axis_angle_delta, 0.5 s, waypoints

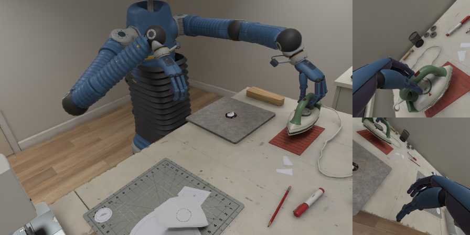R 688 -407 195, -6 1 -100, 98 -21 -6, 60, tips 15 4 143, 23 79 142, 6 79 142, -11 80 137. L 1071 -94 147, 0 0 -100, -100 1 0, 16, tips 15 -25 146, 23 -58 142, 5 -55 143, -11 -60 138. Camera 1404 -1000 628, -67 54 -51, 67 73 -10

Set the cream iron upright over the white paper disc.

right position: 0.0 0.0 -0.1; gripper: 6.0; thumb: 0.0 0.0 0.0; index: 0.0 0.0 0.0; middle: 0.0 0.0 0.0; ring: 0.0 0.0 0.0
left position: -18.4 -3.0 0.9; gripper: 0.2; thumb: -0.1 -2.0 -0.2; index: -0.2 1.7 -0.7; middle: 0.1 1.0 -0.5; ring: 0.1 0.7 -0.3
